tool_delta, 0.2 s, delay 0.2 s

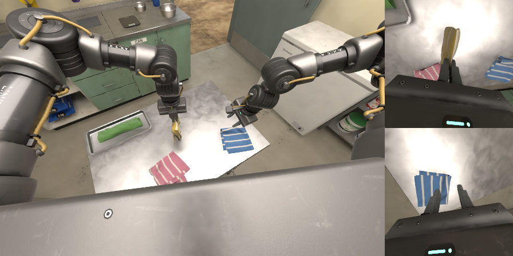R 193 535 349, -19 96 19, -42 -25 87, 40. L -78 529 351, 0 100 0, 99 0 12, 4. Base. Head -7 60. Camera 1537, 1 87 50, 100 -1 0

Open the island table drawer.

R500500500 L500500500500500500499 B500500500
